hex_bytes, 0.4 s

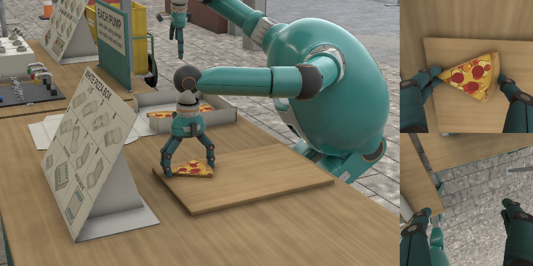R -87 476 2095, -7 96 27, -20 -28 94, 126, tips 0 -75 145, 12 73 147, -12 74 147. L -32 617 1306, -1 100 0, 92 1 40, 103, tips 0 65 146, 12 -54 146, -12 -56 147. Base. Camera 647, 0 37 93, 100 0 0

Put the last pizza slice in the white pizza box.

80080080080080080000B80080080080080080080080080080080080080080080052C80080080080082D7F78008387F7800800800
